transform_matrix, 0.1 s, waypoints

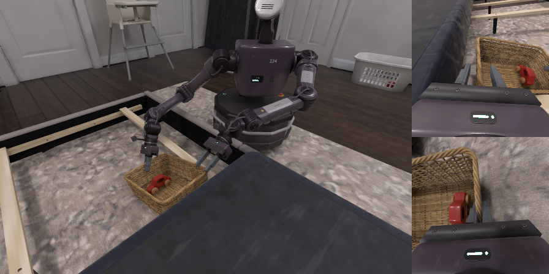R 472 -599 95, 64 -11 -76, -62 -67 -42, 8. L 623 -309 267, 65 -61 -45, -73 -66 -17, 45. Camera 1211 -286 829, -81 -2 -58, -2 100 1
right matrix: 0.459 -0.619 0.637 0.472 -0.738 -0.665 -0.114 -0.599 0.494 -0.418 -0.762 0.095; gripper: 0.008
left matrix: 0.195 -0.731 0.653 0.623 -0.443 -0.660 -0.606 -0.309 0.875 -0.171 -0.453 0.267; gripper: 0.045

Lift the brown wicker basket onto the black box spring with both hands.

right matrix: 0.453 -0.607 0.653 0.472 -0.743 -0.662 -0.100 -0.598 0.492 -0.440 -0.751 0.095; gripper: 0.000
left matrix: 0.196 -0.731 0.653 0.631 -0.443 -0.660 -0.606 -0.310 0.875 -0.171 -0.453 0.234
